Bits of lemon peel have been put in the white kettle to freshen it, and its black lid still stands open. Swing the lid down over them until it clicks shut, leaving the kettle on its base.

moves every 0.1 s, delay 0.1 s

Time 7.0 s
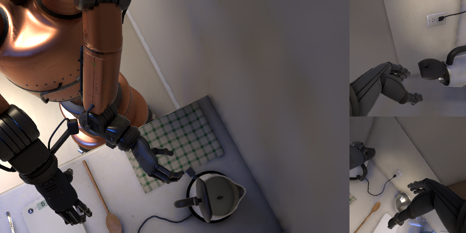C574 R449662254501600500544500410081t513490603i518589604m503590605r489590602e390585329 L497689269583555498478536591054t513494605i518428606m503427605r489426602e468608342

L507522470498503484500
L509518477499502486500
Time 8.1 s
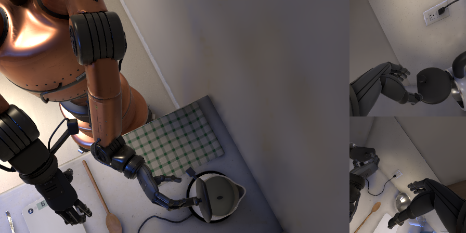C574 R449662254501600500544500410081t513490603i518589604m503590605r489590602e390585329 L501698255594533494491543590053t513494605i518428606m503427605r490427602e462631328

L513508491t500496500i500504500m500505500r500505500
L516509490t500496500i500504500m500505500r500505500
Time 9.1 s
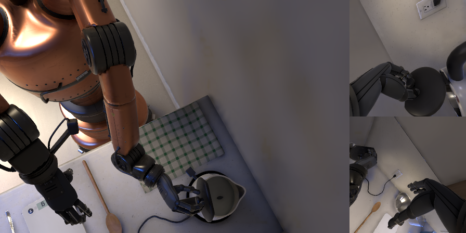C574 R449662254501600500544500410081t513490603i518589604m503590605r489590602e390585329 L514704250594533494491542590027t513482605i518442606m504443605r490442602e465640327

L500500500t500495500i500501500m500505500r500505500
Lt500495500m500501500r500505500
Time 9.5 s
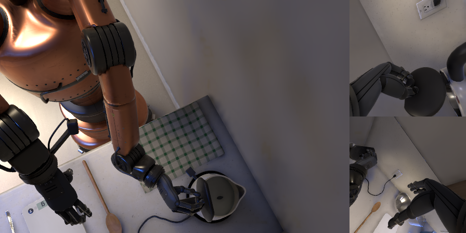C574 R449662254501600500544500410081t513490603i518589604m503590605r489590602e390585329 L514704250594534494491542590019t513477605i518443606m503446606r490448602e465640327

L512498502498498511500t499494499r500505500
L516500503498497515500t499495500r500505500
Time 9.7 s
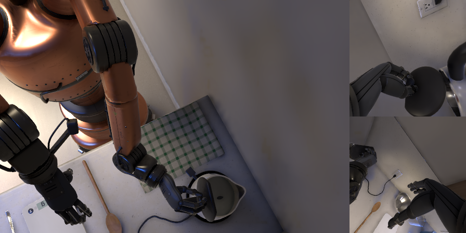C574 R449662254501600500544500410081t513490603i518589604m503590605r489590602e390585329 L516704250592539495486543589017t513474605i518444606m503445605r490451602e466640328

L518501504498496517500t500497499i500503499m500502499r500499500
L518502504499496517500t501494498i500506499m500504499
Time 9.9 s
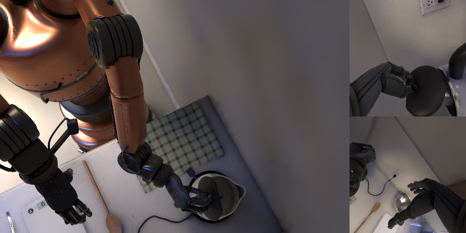C574 R449662254501600500544500410081t513490603i518589604m503590605r489590602e390585329 L519704251586550497479542588016t513472605i518443606m503444605r490454602e469637330

L517504503499497517500t501491496i499508498m500506498
L516506503499497517500
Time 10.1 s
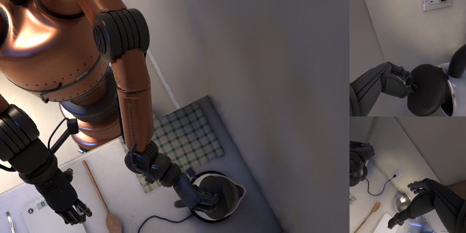C574 R449662254501600500544500410081t513490603i518589604m503590605r489590602e390585329 L523705252579561499471539587015t513472604i518444605m503445605r490452602e472636332

L515508503499497517500
L515509503500498517500
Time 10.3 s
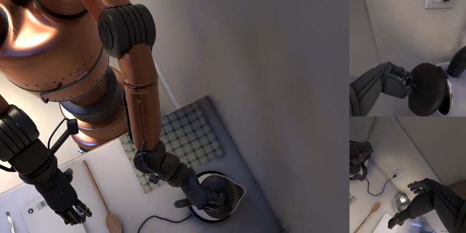C574 R449662254501600500544500410081t513490603i518589604m503590605r489590602e390585329 L526707252571571500464535586013t513471603i517445605m503445605r490451602e475635334

L514510503500498518500
L513512502500498518500
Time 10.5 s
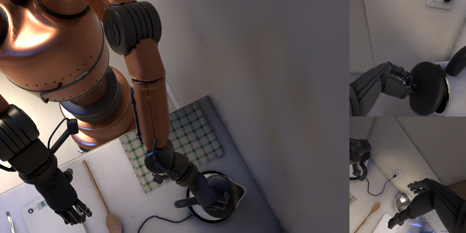C574 R449662254501600500544500410081t513490603i518589604m503590605r489590602e390585329 L529710253560580501458530586013t513471603i517445605m503445606r490451602e478635336

L511512502500499516500
L509512502500499515500
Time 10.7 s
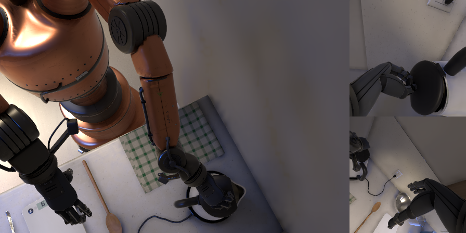C574 R449662254501600500544500410081t513490603i518589604m503590605r489590602e390585329 L531713253549587502453524585013t513470603i517445605m503445606r490451602e480637337

L507512501500499512500
L505511500500500510500t500493499m501507498
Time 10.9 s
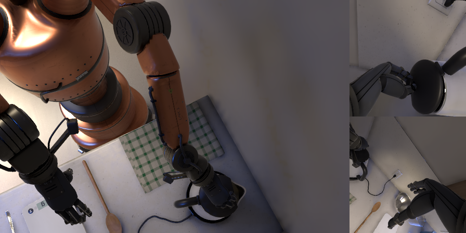C574 R449662254501600500544500410081t513490603i518589604m503590605r489590602e390585329 L532715254539592503451518585013t513470603i517446605m503444606r490451602e483639339

L503510500500500506500
L501509500500500502500
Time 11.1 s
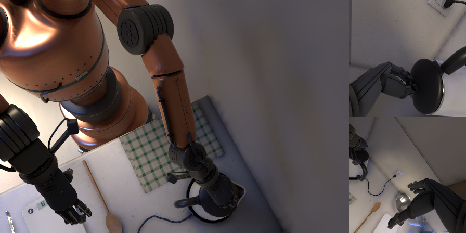C574 R449662254501600500544500410081t513490603i518589604m503590605r489590602e390585329 L533717254533595503449515585013t513471603i517446605m503445606r490451602e484642339

L500510501
hold
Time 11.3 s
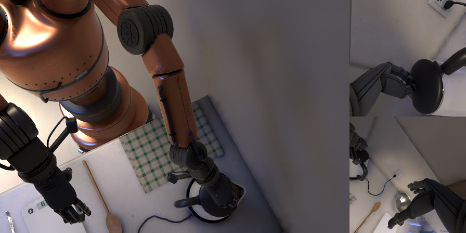C574 R449662255501600500544500410081t513490603i518589604m503590605r489590602e390585329 L533717254532595502449515585012t512469603i517446605m503444607r490451602e484643340

Lt502495499m500508496
hold
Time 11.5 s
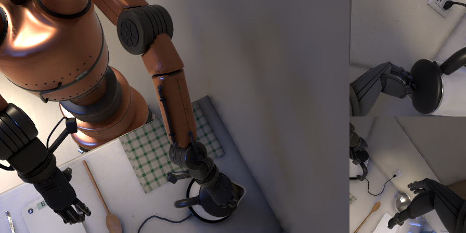C574 R449662255501600500544500410081t513490603i518589604m503590605r489590602e390585329 L533717254532595502449515585011t512469603i517446605m503444607r490451602e484643340

hold
L502507500t501498500i500503500m500504499
L501503500t500501500i500499500m501500500
